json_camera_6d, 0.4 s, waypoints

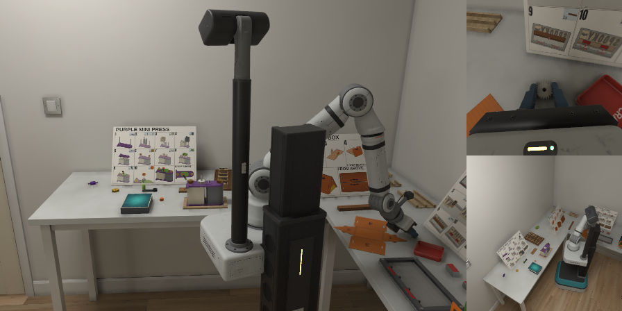R 666 288 1414, 67 58 47, 38 28 -88, 31. Base. Camera 711, 1 -95 -30
{"arm": {"position": [0.666, 0.288, 1.414], "rotation": [0.639, -0.769, 0.031, 0.379, 0.280, -0.882], "gripper": 0.031}, "base": [0.000, 0.000, 0.000]}

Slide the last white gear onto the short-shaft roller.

{"arm": {"position": [0.662, 0.279, 1.416], "rotation": [0.639, -0.769, 0.032, 0.380, 0.279, -0.882], "gripper": 0.000}, "base": [-0.001, 0.000, -0.001]}
